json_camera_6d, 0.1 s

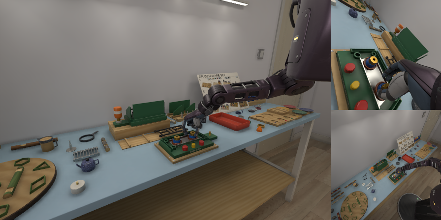R 111 101 694, 1 96 29, -86 -14 49, 30, tips 12 18 105, 20 61 106, 5 60 105, -8 34 56, -18 33 50. Base. Camera 355, -1 -96 -29
{"arm": {"position": [0.111, 0.101, 0.694], "rotation": [-0.514, 0.253, -0.820, -0.858, -0.138, 0.495], "gripper": 0.030, "thumb": [0.012, 0.018, 0.105], "index": [0.020, 0.061, 0.106], "middle": [0.005, 0.060, 0.105], "ring": [-0.008, 0.034, 0.056], "little": [-0.018, 0.033, 0.050]}, "base": [0.000, 0.000, 0.000]}

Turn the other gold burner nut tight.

{"arm": {"position": [0.118, 0.100, 0.699], "rotation": [-0.097, 0.288, -0.953, -0.995, -0.018, 0.096], "gripper": 0.030, "thumb": [0.012, 0.018, 0.105], "index": [0.020, 0.061, 0.105], "middle": [0.005, 0.061, 0.105], "ring": [-0.008, 0.034, 0.055], "little": [-0.017, 0.033, 0.049]}, "base": [0.000, 0.000, 0.000]}
